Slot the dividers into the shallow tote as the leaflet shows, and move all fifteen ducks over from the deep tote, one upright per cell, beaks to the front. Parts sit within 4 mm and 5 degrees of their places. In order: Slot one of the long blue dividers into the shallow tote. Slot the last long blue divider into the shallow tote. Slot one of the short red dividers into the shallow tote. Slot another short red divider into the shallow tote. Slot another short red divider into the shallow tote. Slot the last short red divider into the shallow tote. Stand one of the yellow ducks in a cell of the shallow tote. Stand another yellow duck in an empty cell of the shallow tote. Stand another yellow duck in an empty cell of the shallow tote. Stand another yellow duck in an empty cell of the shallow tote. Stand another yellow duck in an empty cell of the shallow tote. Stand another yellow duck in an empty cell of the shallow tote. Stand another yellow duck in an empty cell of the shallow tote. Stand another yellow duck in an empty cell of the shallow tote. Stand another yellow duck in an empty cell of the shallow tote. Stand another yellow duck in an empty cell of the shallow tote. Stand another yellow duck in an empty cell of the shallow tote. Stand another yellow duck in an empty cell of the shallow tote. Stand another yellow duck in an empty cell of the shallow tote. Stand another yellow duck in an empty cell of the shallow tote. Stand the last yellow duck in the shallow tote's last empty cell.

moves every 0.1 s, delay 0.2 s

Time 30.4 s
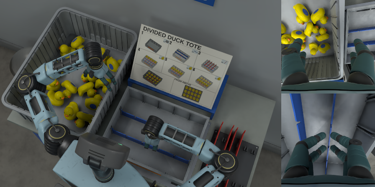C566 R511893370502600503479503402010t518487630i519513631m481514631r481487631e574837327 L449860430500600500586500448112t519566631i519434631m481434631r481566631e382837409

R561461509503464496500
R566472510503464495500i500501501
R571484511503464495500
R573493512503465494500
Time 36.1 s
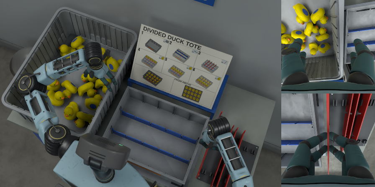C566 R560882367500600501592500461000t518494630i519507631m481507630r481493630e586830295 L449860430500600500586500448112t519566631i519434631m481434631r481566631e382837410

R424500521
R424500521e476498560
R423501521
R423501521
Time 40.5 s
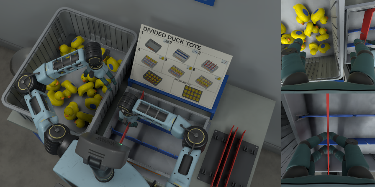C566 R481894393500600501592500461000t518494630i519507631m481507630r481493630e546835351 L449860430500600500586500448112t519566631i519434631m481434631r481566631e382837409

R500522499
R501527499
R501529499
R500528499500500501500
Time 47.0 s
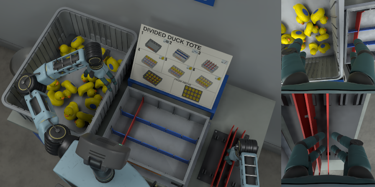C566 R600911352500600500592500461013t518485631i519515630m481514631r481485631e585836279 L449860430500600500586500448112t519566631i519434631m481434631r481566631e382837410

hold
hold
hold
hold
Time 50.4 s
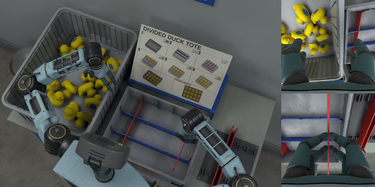C566 R538882373500600500592500461000t518494630i519507630m481507630r481494630e581829314 L449860430500600500586500448112t519566631i519434631m481434631r481566631e382837409

R430502520
R435505518
R446508514
R460509510
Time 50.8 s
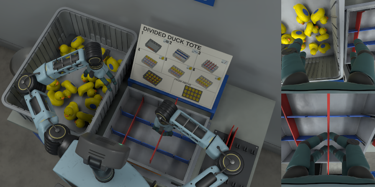C566 R514883381500600499592499461000t518494630i519507630m481507630r481494630e570830334 L449860430500600500586500448112t519566631i519434631m481434631r481566631e382837409

R475507505
R488504502
R495501500
hold
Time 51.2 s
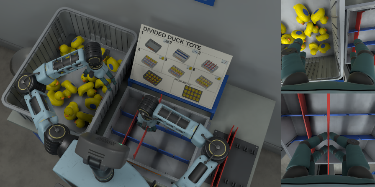C566 R500886385500600500592500461000t518494630i519507630m481507630r481494630e562831341 L449860430500600500586500448112t519566631i519434631m481434631r481566631e382837409

Rt500523486
hold
hold
hold
R501500499
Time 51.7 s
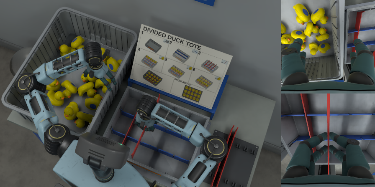C566 R500886386500600500592500461000t518494630i519507630m481507630r481494630e562831341 L449860430500600500586500448112t519566631i519434631m481434631r481566631e382837409

R502500498
hold
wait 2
R500499499
hold
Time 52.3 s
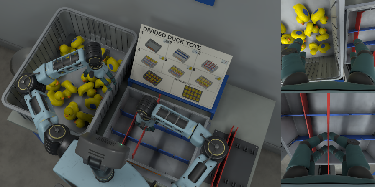C566 R500886385500600500592500461000t518494630i519507630m481507630r481494630e562831341 L449860430500600500586500448112t519566631i519434631m481434631r481566631e382837409

R500499499501500500500
R500501499502500499500
R500503499503499499500
R499505498503499499500
R499506498503500499500
R500506497
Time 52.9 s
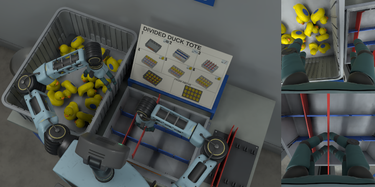C566 R500887386501600503592500462000t518494630i519507630m481507630r481494630e563831341 L449860430500600500586500448112t519566631i519434631m481434631r481566631e382837409

R500506497
R500506497
R500507497
R500507498
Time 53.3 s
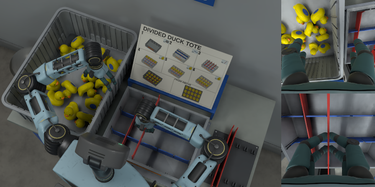C566 R500890385501600504592500461000t518494630i519507630m481507630r481494630e563832340 L449860430500600500586500448112t519566631i519434631m481434631r481566631e382837409

R500507499499500501500
R500506499
R500506499498500501500
R501507499
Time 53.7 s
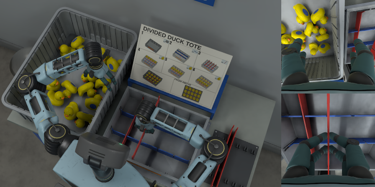C566 R500892385501600503592501461000t518494630i519507630m481507630r481494630e563834340 L449860430500600500586500448112t519566631i519434631m481434631r481566631e382837409

R501506499
R500504499499500500500
hold
R500500499
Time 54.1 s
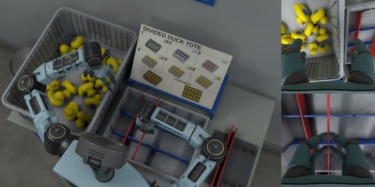C566 R500894385500600501592500461000t518494630i519507630m481507630r481494630e562835341 L449860430500600500586500448112t519566631i519434631m481434631r481566631e382837409

hold
hold
R501507499
R500514499500500501500
R500523499t500522487i500465472m500464472
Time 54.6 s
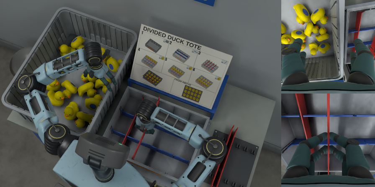C566 R500896385500600501592500461000t518494630i519507630m481507630r481494630e562835341 L449860430500600500586500448112t519566631i519434631m481434631r481566631e382837409

R500527499
R501529499
R501528499500500500500
R501524498
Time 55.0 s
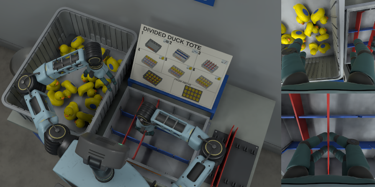C566 R500905385500600500592501461000t518494630i519507630m481507630r481494630e562839341 L449860430500600500586500448112t519566631i519434631m481434631r481566631e382837409

R500519498
R500513498
R500509499
hold
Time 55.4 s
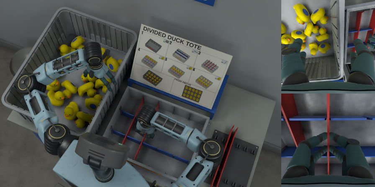C566 R500911385500600500592500461000t518494630i519507630m481507630r481494630e561843340 L449860430500600500586500448112t519566631i519434631m481434631r481566631e382837409

hold
hold
R500501499t500512494i500480488m500479488r500520488
Rt500499500i500499500m500501500r500500501
Rt500498500i500502500m500502500r500498500
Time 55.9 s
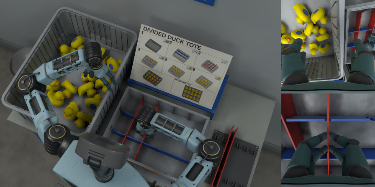C566 R500912385500600500592501461000t518494630i519507630m481507630r481494630e561843340 L449860430500600500586500448112t519566631i519434631m481434631r481566631e382837409

R501499499t500496500i500504500m500504500r500496500
R501493499m500503500
R502483499i500503500
R504467498t500498500i500501500m500502500r500498500
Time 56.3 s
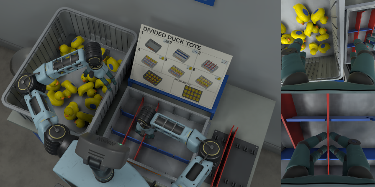C566 R500912386500600500592501461005t518490630i519511630m481511630r481490630e561843340 L449860430500600500586500448112t519566631i519434631m481434631r481566631e382837409

R510454498501500500500t500497500i500502500m500502500r500497500
R525447497502500499500t500497501i500502501r500497501e520469487
R540447497503500498500e527469478
R552450496503500498500m500501501
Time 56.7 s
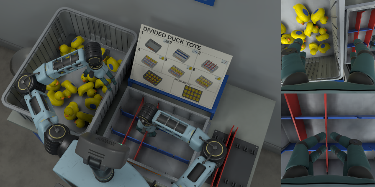C566 R505896385500600502592501461010t518487631i519513630m481513631r481487631e565836338 L449860430500600500586500448112t519566631i519434631m481434631r481566631e382837409

R559454496503500498500
R564461495503500498500
R568469495503500498500
R571480495503500498500
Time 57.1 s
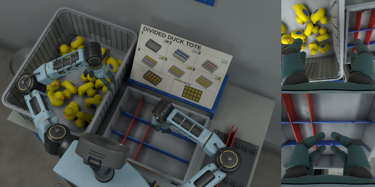C566 R522882384502600506592501461012t518486631i519514631m481514631r481486631e575828326 L449860430500600500586500448112t519566631i519434631m481434631r481566631e382837410

R574489495504501498500
R576496494504501498500
R576500494504501498500
R575506494503500497500
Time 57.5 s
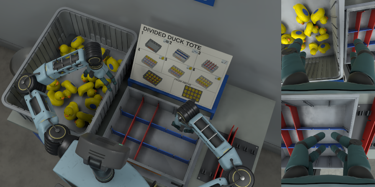C566 R547877381503599511592501461012t518486631i519514631m481514632r481486631e583827309 L449860430500600500586500448112t519566631i519434631m481434631r481566631e382837409

R573514495503500497500
R571523495504500497500
R568529495504500498500e504506475
R562533495504500498500e502507480
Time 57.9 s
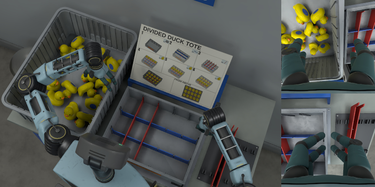C566 R576882379506599515592501461012t518486631i519514631m481514632r481486631e586830296 L449860430500600500586500448112t519566631i519434631m481434631r481566631e382837409

R553534495504501498500
R539530496
R525524497502500498500
R513514499
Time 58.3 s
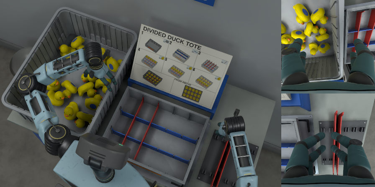C566 R593893377507598519592501460012t518486631i519514631m481514632r481486631e586832291 L449860430500600500586500448112t519566631i519434631m481434631r481566631e382837410

hold
hold
hold
hold
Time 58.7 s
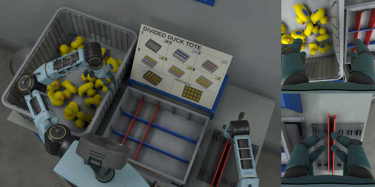C566 R595896377508598519592500461012t518486631i519514631m481514632r481486631e586833290 L449860430500600500586500448112t519566631i519434631m481434631r481566631e382837410

hold
hold
R498499500
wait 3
R500500499
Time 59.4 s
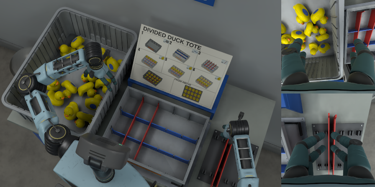C566 R595896377508598519592500461012t518486631i519514631m481514632r481486631e586833290 L449860430500600500586500448112t519566631i519434631m481434631r481566631e382837410

hold
R499500498
R496502491498500501500
R493506483495500502500
R489511473492500503500
R486516467490500504500
R485520465490500504500
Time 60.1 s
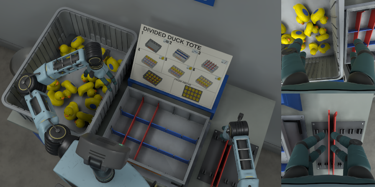C566 R593898372506599515592500460012t518486631i519514631m481514632r481486631e586834288 L449860430500600500586500448112t519566631i519434631m481434631r481566631e382837410

R487522467490500504500
R490523473492500503500
R492522480494500503500
R495519489496500502500
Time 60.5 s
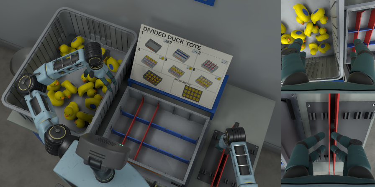C566 R588904362502600505592500461012t518486631i519514631m481514632r481486631e586835284 L449860430500600500586500448112t519566631i519434631m481434631r481566631e382837410

R497515494
R499510498
R499506499
R499503499
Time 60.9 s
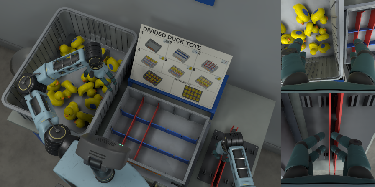C566 R587911358500600500592500461012t518486631i519514631m481514632r481486631e585837284 L449860430500600500586500448112t519566631i519434631m481434631r481566631e382837410

Ri500501500m500501500
hold
hold
Rt500505500i500496501m500495500r500505500
